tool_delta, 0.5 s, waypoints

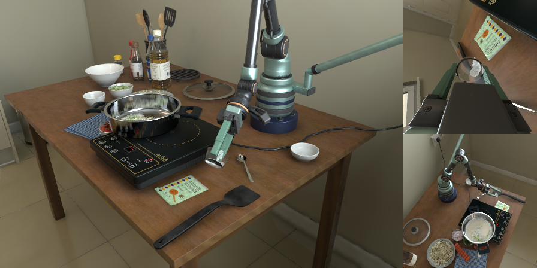R 27 461 774, -42 56 -72, 13 82 56, 61. Camera 556, -1 45 89, 100 3 0

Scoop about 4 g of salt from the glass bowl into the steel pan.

R497526508442489500492
